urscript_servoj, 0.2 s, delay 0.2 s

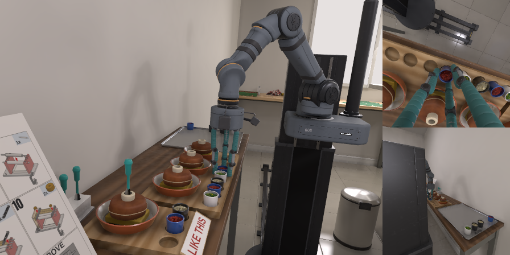R joints 6 44 35 106 -11 45 -35, 453 -301 36, 1 1 -100, 46 89 1, 37. Torso joints 749. Base. Camera 1304 -192 359, -94 -24 -22, -26 96 5
servoj([0.1133, 0.7699, 0.6159, 1.8461, -0.1873, 0.7878, -0.6187])
rq_move(182)
set_torso([0.749])
set_base([0.000, 0.000, 0.0000])

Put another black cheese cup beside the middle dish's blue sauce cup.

servoj([0.1152, 0.7676, 0.6077, 1.8454, -0.1904, 0.7985, -0.6213])
rq_move(153)
